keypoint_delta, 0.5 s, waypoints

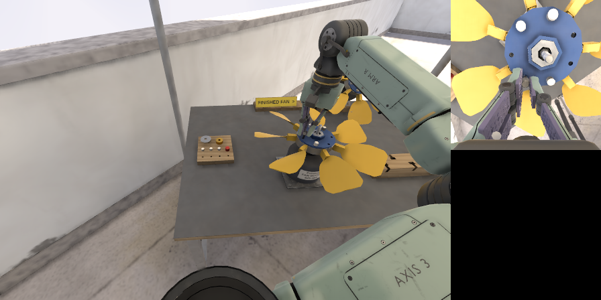R 253 341 455, 0 100 0, 77 0 -64, 10. Base. Camera 559, 0 69 73, 100 0 0

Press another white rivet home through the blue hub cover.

R500518500507499495492499507 B500500500
